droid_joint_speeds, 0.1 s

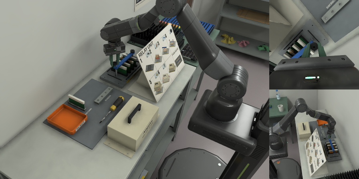R joints -5 56 63 0 61 -137, 682 -12 129, -1 0 -100, 61 79 -1, 25. Torso joints 527. Base. Camera 74 901 934, 34 -66 -68, -87 -50 5

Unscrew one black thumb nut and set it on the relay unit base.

[-0.10, 0.00, 0.01, -0.03, -0.01, 2.16, 1.00, 0.000, 0.000, 0.000, 0.00]
